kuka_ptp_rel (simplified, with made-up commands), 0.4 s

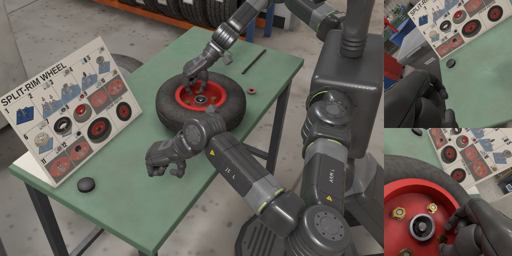R joints 111 34 -112 111 -112 48 -125, 484 -42 81, 0 0 -100, 82 57 0, 13, tips 11 25 125, 16 62 125, 6 44 74, -10 40 66, -21 39 60. L joints 101 100 -79 125 82 -71 28, 372 421 169, 0 0 -100, -100 0 0, 9, tips 18 -30 106, 18 -65 108, 6 -43 74, -10 -40 66, -22 -39 59. Torso joints 249. Base. Camera 41 1039 940, 29 -69 -66, -92 -39 0

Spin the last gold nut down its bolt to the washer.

R: PTP_REL {A1 0.54, A2 3.35, A3 -0.22, A4 4.88, A5 -1.91, A6 0.98, A7 1.79}
R: GRIP(4.9)
R: SET_thumb({thumb_x 1.8, thumb_y 1.4, thumb_z -0.4})
L: PTP_REL {A1 0.03, A2 -0.09, A3 0.07, A4 0.13, A5 -0.07, A6 -0.14, A7 0.19}
L: GRIP(9.6)
SET_base({forward 0.1, left 0.0, turn_left 0.05})
